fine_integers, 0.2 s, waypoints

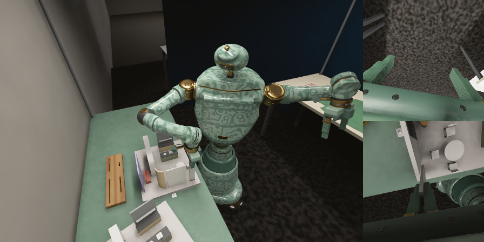R 438 -153 156, 0 0 -100, -86 -50 0, 5. L 313 453 367, 20 16 -97, -60 80 0, 110. Base. Camera 1015 -50 908, -76 -19 -62, -21 98 -5
43826,-15311,15601,-27202,15663,-30,499,31349,45280,36696,-9146,27465,1256,11000,0,0,0

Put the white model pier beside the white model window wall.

43866,-15300,15459,-27202,15670,-29,18,31341,45273,36700,-9146,27465,1255,11000,5,4,1
